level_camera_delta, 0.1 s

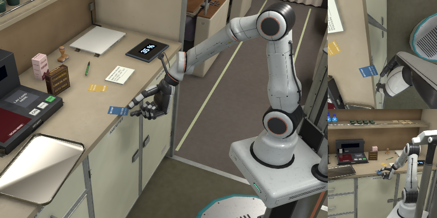R -84 946 1224, -86 29 -41, 22 95 22, 13, tips 21 42 176, 22 89 178, 9 62 105, -14 57 94, -31 55 85. Camera 979, 3 61 79, 100 -5 0

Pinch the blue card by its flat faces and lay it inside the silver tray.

R491526509488497507501t500500500i500501500m500500500r500500500l501499500
